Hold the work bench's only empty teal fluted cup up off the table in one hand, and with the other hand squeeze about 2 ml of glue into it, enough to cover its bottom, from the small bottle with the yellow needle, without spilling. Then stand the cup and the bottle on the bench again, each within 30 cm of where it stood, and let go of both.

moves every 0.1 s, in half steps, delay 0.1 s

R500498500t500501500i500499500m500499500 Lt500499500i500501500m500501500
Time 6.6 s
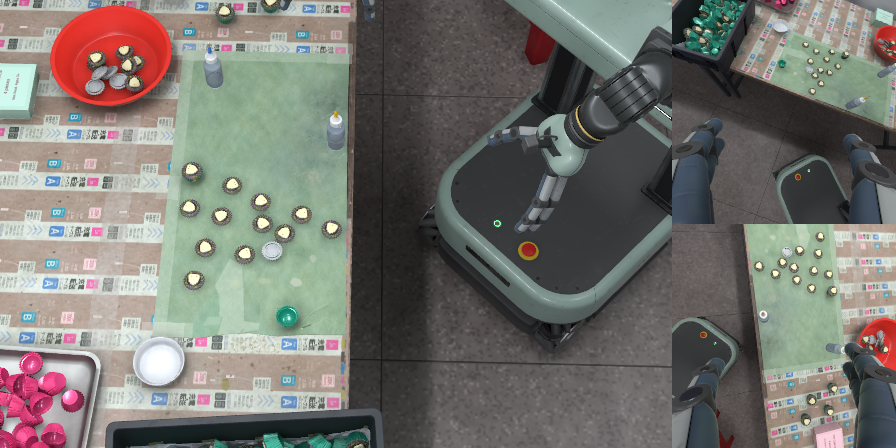C564 R495866532482595476402483507126t500425646i512574647m488574647e527817554 L565853440448585492472491595126t500575645i512426647m488426647e612812461

R494506496497498499500t500512500i500488500m500488500 L488504497t500488500i500512500m500512500
R482516490492496497500 L470512492
R477530488484492494500t500511499i500489499m500489499 L445526485498502501500t500489500i500511500m500511500
R478542490476486491500t500507499i500490499m500490499 L421542481495502502500t500492499i500511499m500511499
R487554495468482488500t500506500i500489500m500489500 L403556476493504503500t500494500i500511500m500511500
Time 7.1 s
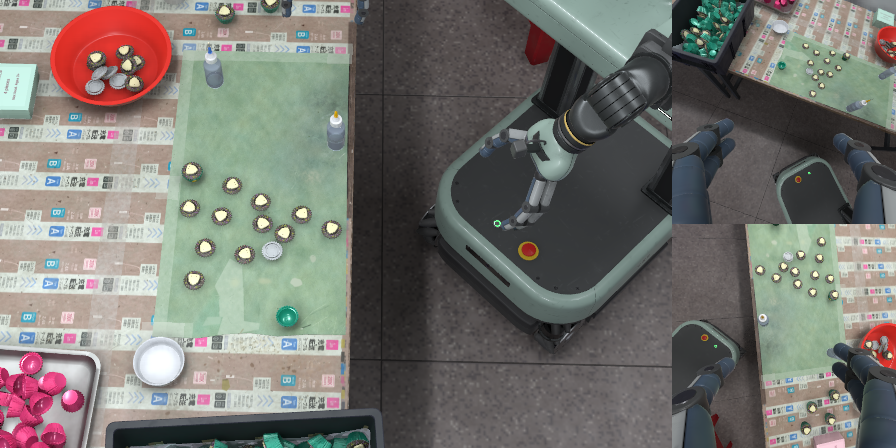C564 R492869531486594469401486504104t500439645i512559647m488559647e523821555 L559857438448585492472492596104t500562646i512440647m488440647e606815460

R494564501461480487500t500506500i500488500m500488500 L392570474489504505500t500494500i500511500m500511500
R499572503459478486500t500506500i500488500m500488500 L387580472489506505500t500494500i500512500m500512500
R502578504456478485500t500507500i500488500m500488500 L387588472487506506500t500493500i500512500m500512500
R501582502456476485500t500508500i500488500m500488500 L387592474487506506500t500492500i500512500m500512500
R496586502456476485500t500509500i500490500m500490500 L390596475488506508500t500492500i500511500m500511500
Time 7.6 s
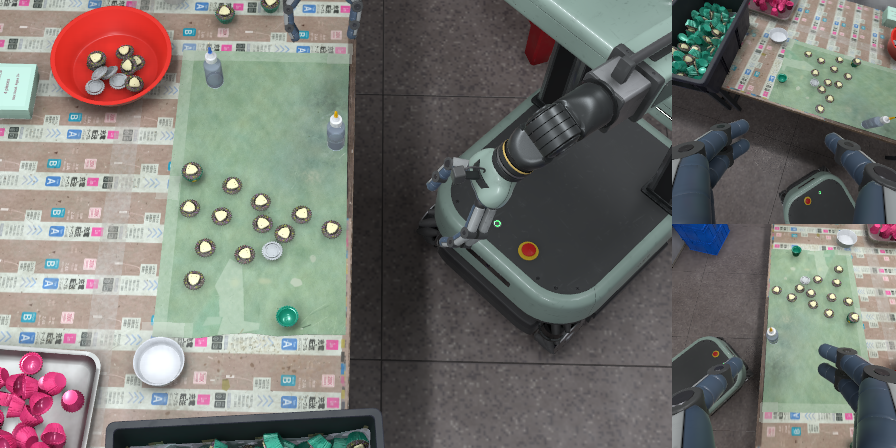C564 R492884530501583444400496492077t500448646i512542647m488542647e516837567 L537872433446583488476498597077t500552646i512458647m488458647e589827456

R492588501456476485500t500509500i500495500m500495500 L393600476488506508500t500491500i500505500m500505500
R491590500456478485500t500509500i500496500m500496500 L394602475487506506500t500491500i500504500m500504500
R490590498458478484500t500509500 L396604474487506506500t500491500i500502500m500502500
R491590495458478484500t500499500i500497500m500497500 L399606475487506506500t500500499
R490588493458476484500t500507499i500492499m500492499 L401608474487506506500t500494499i500508499m500508499
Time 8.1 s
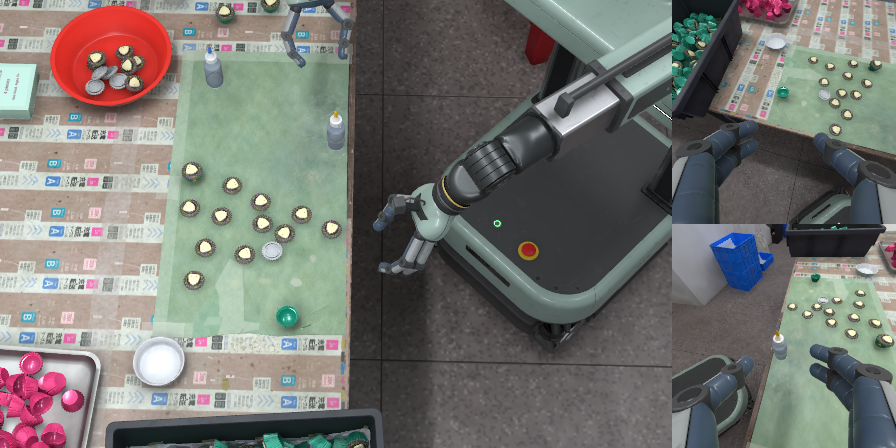C564 R490901529520562424403501476059t500460646i512535647m488535647e503860576 L516892428442580484480505598059t500540646i512464647m488464647e572844452

R494588492456476485500t500504500i500499500m500499500 L402608476488506508500t500496500i500501500m500501500
R495584489456476485500t500511499i500495499m500495499 L403608474488506508500t500489499i500507499m500507499
R499582487458478484500t500502500i500504500m500504500 L403610474488506508500t500498500i500497500m500497500
R499578483459478486500 L407608474489506505500
R503574481461478487500 L412604476489504505500
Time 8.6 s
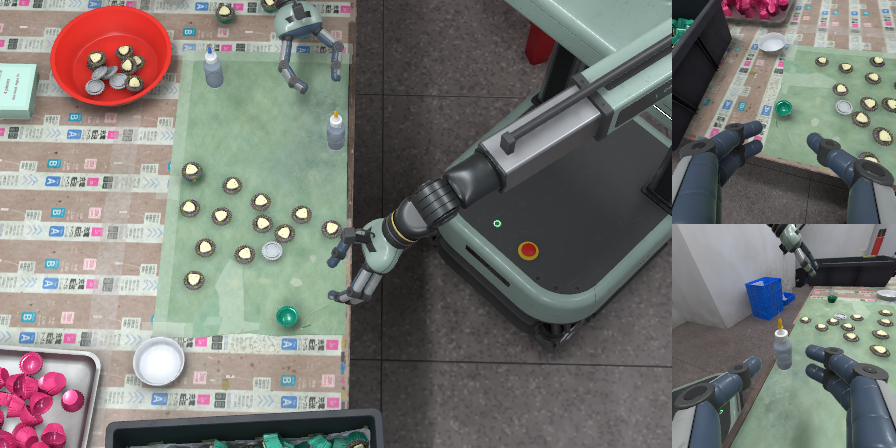C564 R490917527538534414408502460051t500466645i512533646m488533646e490888579 L496914424438576481484512598050t500535645i512467646m488467646e555864449

R508568474466482489500 L424590477
R513560470476486491500 L436574480495502502500
R514544472 L457550487
L476528491
hold
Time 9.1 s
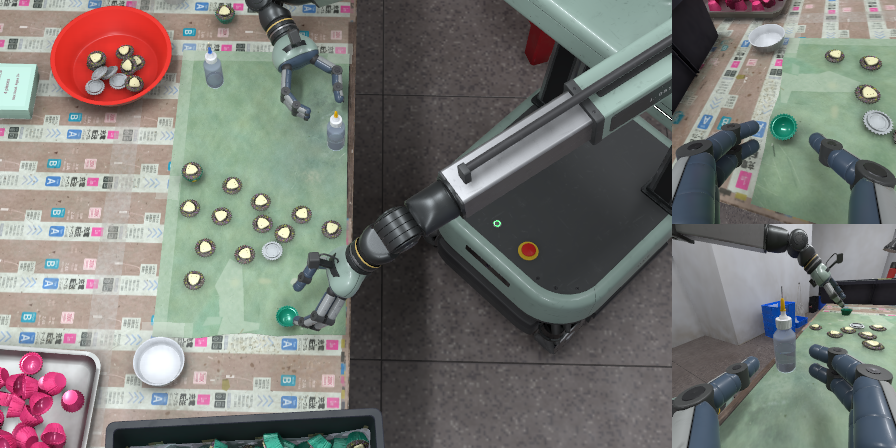C564 R492928522547518414412500452054t500465645i512535646m488535646e486906575 L484928420437575479485515598054t500536645i512465646m488465646e544877446

R503502497
R502500499500500500500
hold
hold
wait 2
R500496500 L502496499
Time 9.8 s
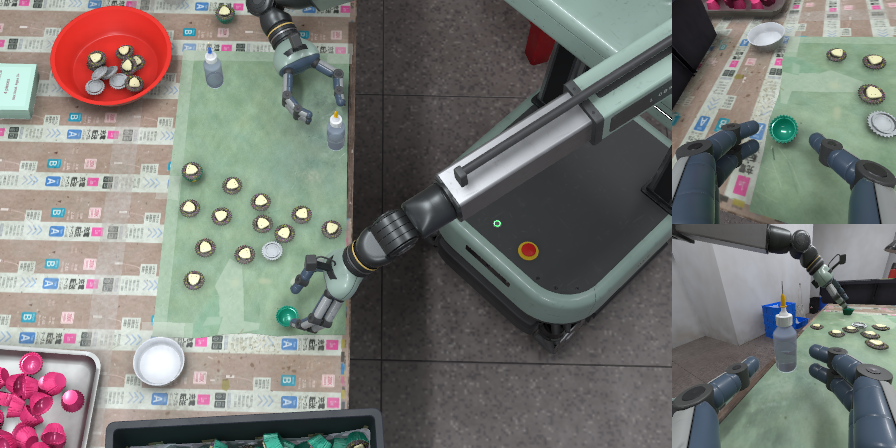C564 R492928522547518414412500452054t500465645i512535646m488535646e486906575 L484928420437574479485515598054t500536645i512465646m488465646e544878445

hold
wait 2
R503498497t500501500i500499500m500499500 L499500498t500499500i500501500m500501500
R508500483t500502500 L492506497t500498500
R516504468t500504500i500497500m500497500 L483516497t500496500i500503500m500503500
R525506454t500501500i500499500m500499500 L475524494501500502500t500499500i500501500m500501500
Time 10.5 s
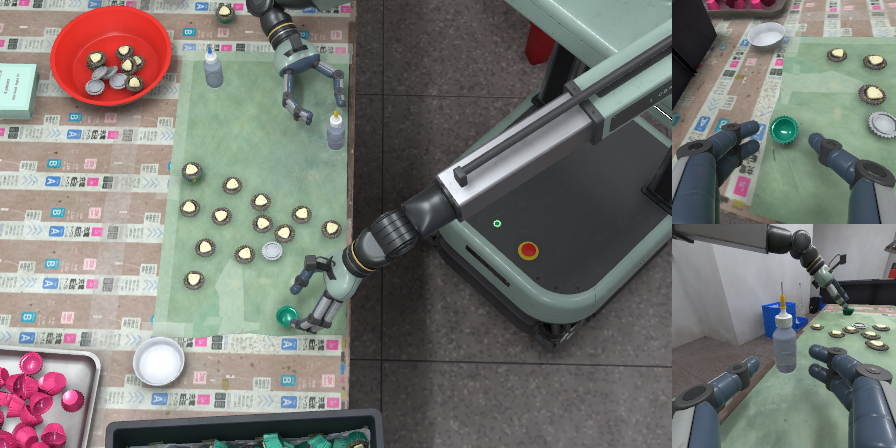C564 R493928520547518414412500452051t500466645i512534646m488534646e486906573 L483929420437574479485515598051t500535645i512466646m488466646e543878445

R528508446t500504500i500497500m500497500 L473528493t500496500i500504500m500504500
R528508450t500501500i500499500m500499500 L477526493t500500501i500501500m500501500
R523506459t500505499i500497500m500497500 L482522495
Rt500501500i500499500m500499500 L489514496t500501500
R508500488t500499500i500499500m500499500
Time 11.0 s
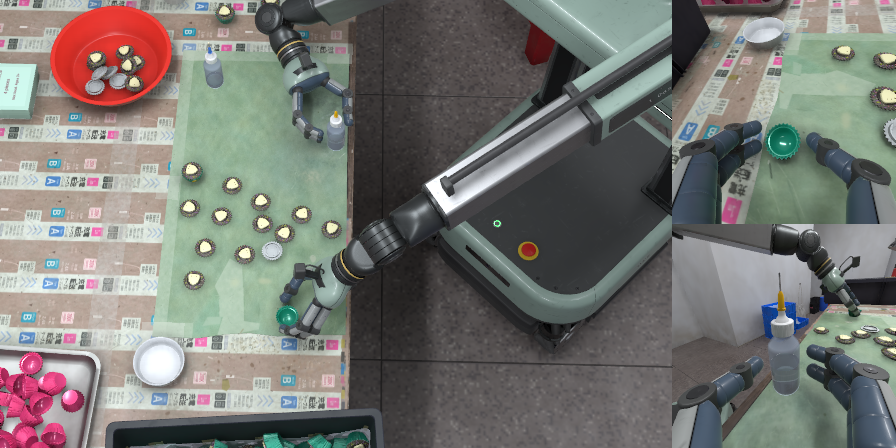C564 R497930511547518414412500452045t500470645i512532646m488532646e491907566 L479934419436574479485515598048t500533646i512468646m488468646e539883444

hold
Rt500504500i500496500m500496500 L500498500t500494500i500505500m500505500
Rt500504500 Lt500498500i500501500m500501500
Ri500496500m500496500 Lt500496500i500503500m500503500
Rt500504500i500496500m500496500 Lt500495500i500504500m500504500
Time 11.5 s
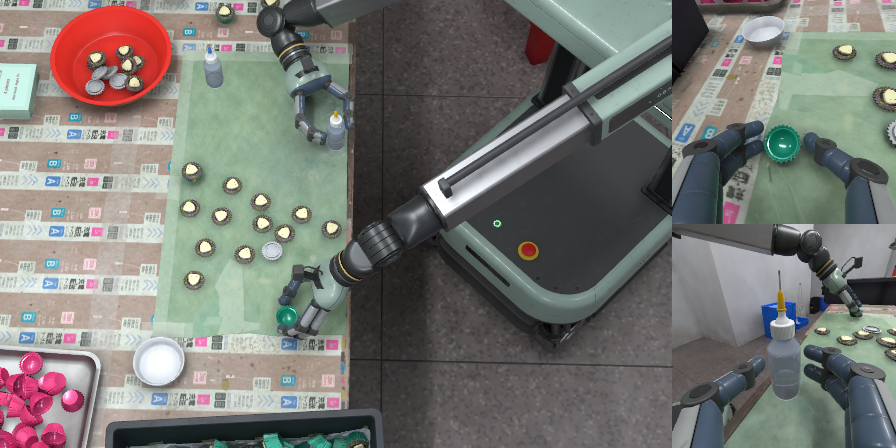C564 R498930510547518414412500452039t500472645i512528646m488528646e491907565 L478934419436574479485515598043t500530645i512470646m488470646e538883444

Rt500504500i500496500m500496500
Rt500504500i500496500m500496500 Lt500495500i500504500m500504500
Rt500504500i500496500m500496500 Lt500496500i500504500m500504500
Rt500499500i500501500m500496500 Lt500499500i500500501m500500501
Rt500501500i500499500m500499500 Lt500496499i500502500m500503500
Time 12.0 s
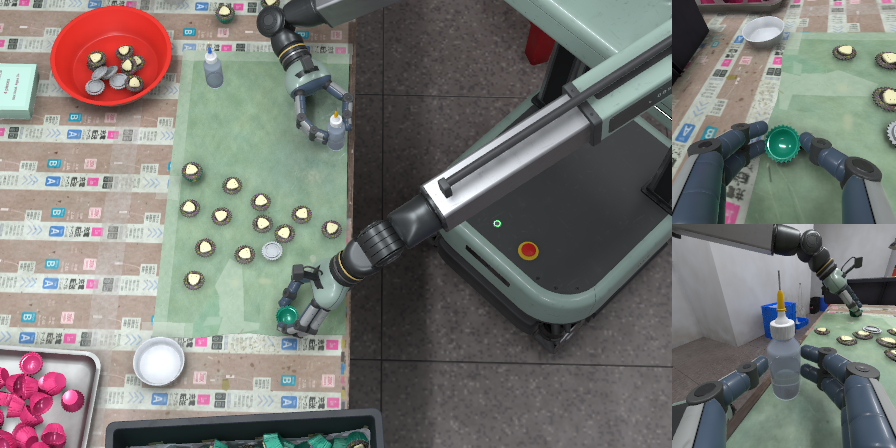C564 R498930511547518414412500452032t500475645i512525647m488524647e491907565 L478934419436574479485515598032t500524646i512475646m488474647e538883444

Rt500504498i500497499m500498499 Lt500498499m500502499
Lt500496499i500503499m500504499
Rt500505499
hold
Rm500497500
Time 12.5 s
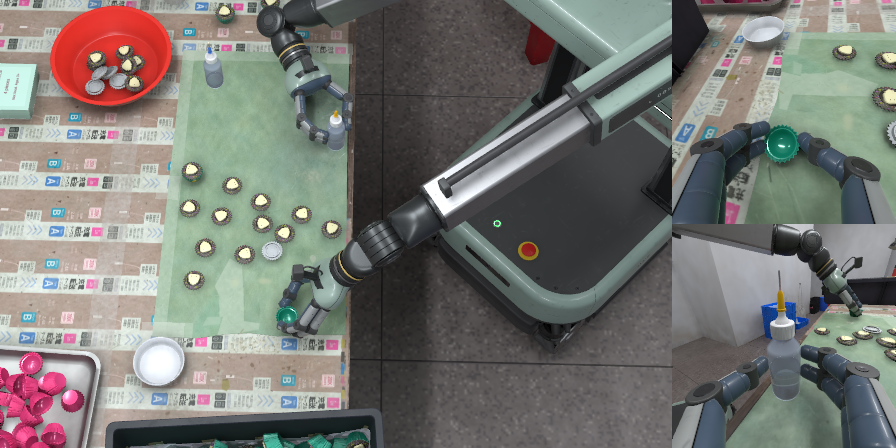C564 R498930511547518414412500452032t500476645i512525646m488524646e491907565 L478934419436574479485515598030t500523645i512477646m488474647e538883444

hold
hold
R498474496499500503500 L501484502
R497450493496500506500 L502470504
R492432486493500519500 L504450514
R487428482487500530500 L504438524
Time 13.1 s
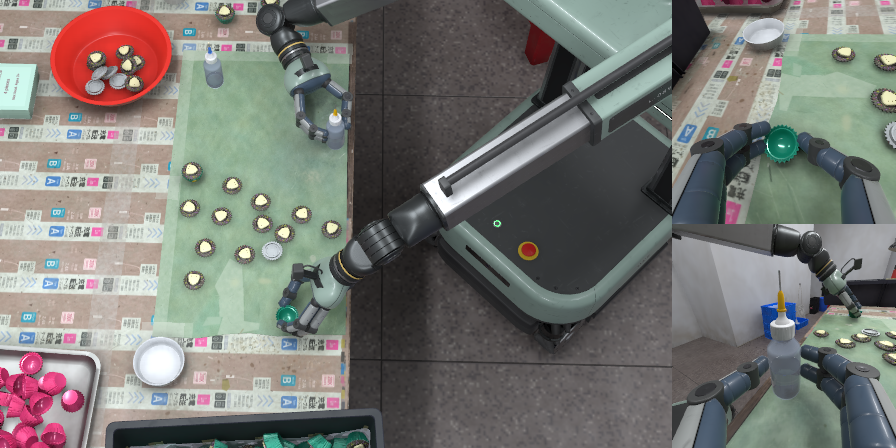C564 R497926510547518413412498452031t500477645i512525646m488524647e491903565 L478932419436574479485515598030t500523645i512478646m488474647e539880444

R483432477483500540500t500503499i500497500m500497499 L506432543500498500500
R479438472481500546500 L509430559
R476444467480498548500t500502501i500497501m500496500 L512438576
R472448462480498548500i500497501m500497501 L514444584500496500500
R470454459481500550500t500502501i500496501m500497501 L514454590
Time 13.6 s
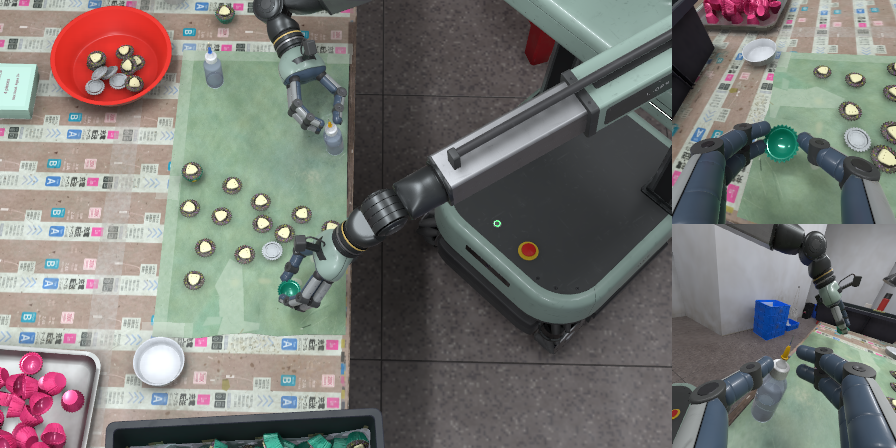C564 R493914505542521412417469453022t500481645i512521646m488520646e490891561 L480919429436574478484515598030t500523645i512478646m488474647e541869455

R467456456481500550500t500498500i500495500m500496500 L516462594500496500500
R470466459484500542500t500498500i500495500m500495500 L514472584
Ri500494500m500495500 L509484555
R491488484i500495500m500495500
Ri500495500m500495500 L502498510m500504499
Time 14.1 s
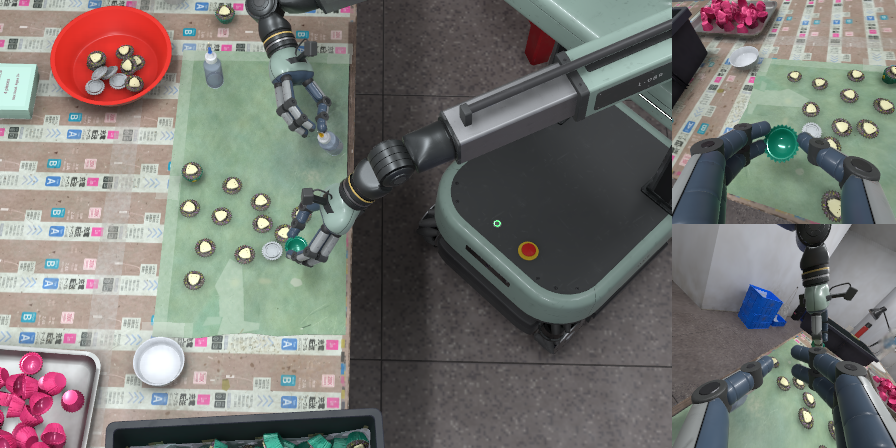C564 R487907498537522410430443457017t500480645i512514647m488514647e489886557 L482914444437574477482515597030t500523645i512478646m488474647e544865468

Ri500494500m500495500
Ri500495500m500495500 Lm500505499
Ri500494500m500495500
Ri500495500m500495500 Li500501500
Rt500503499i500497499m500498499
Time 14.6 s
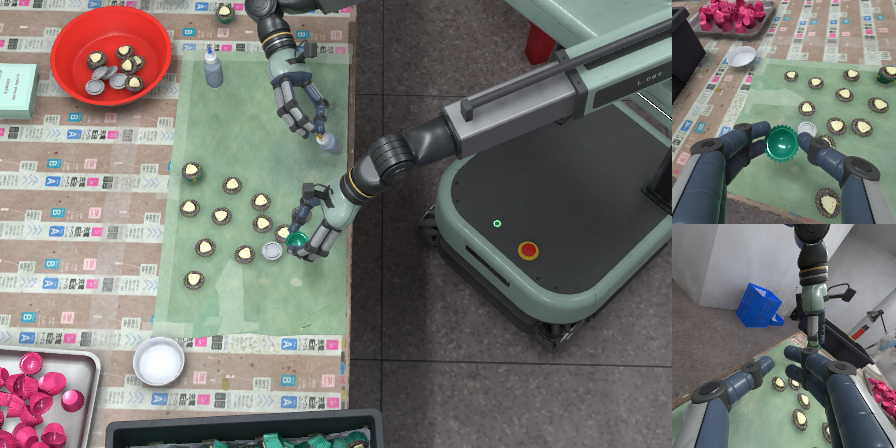C564 R487907497536522409430442458010t500480645i512507647m488507647e489886556 L482914445437574477482515597029t500523645i512478646m488475647e544865468

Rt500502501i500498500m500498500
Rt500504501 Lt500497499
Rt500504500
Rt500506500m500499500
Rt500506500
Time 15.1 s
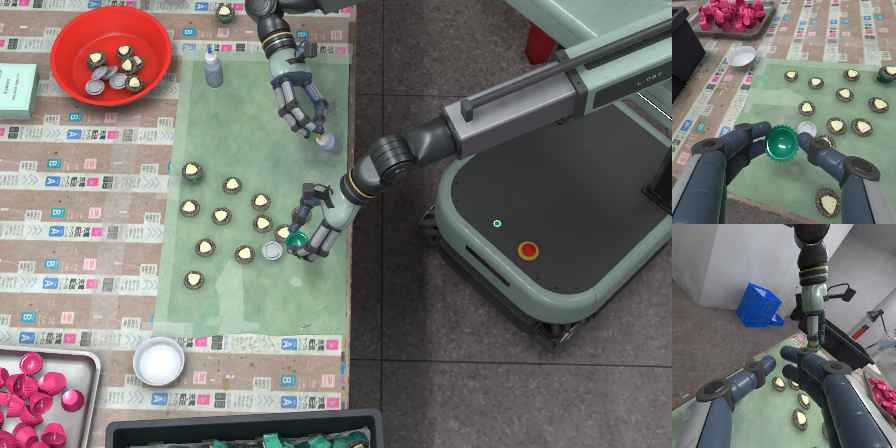C564 R487907497536522409430442458004t500484646i512504647m488505647e489886557 L482914445437574477482515597029t500523645i512478646m488475647e544865468

R501498502501500497500t500494500i500516500m500515500
R502500504504500489500t500480500i500523500m500521500
R504502509506500484500t500477500i500529500m500527500
R508502512508502479500m500521500
R512502517509502476500
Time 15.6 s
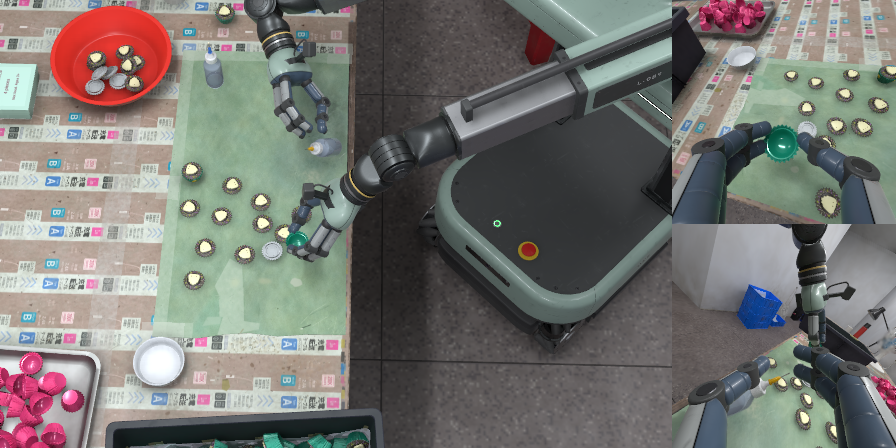C564 R487907498537522410427447457040t500469646i512527647m488525647e488886557 L482914445437574477482515597029t500522645i512478646m488475647e544865468

R514502520509502476500
R514504522509502476500
R515504524509502476500
R515504524509500476500
R514506522509500476500
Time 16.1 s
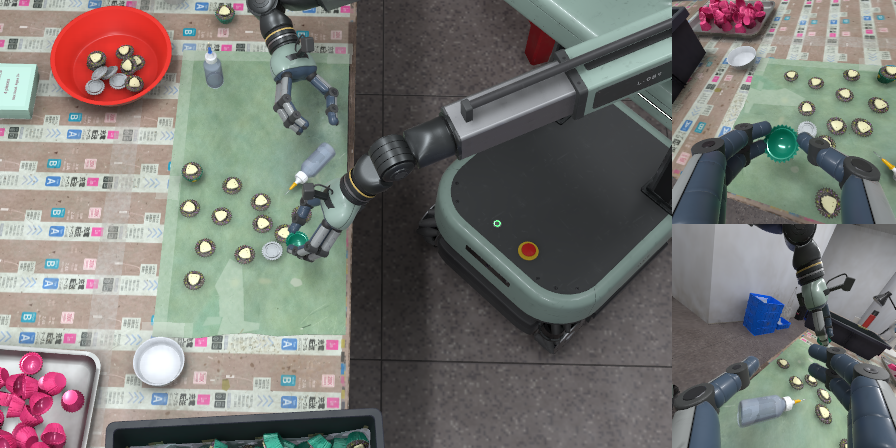C564 R490908502539521411419462455054t500464646i512535647m488535647e490887560 L482914445437574477482515597029t500522645i512478646m488475647e544865468

R512506521509500476500
R510508517509502476500
R510510517509502476500
R511512515509502476500
R515512513509500476500
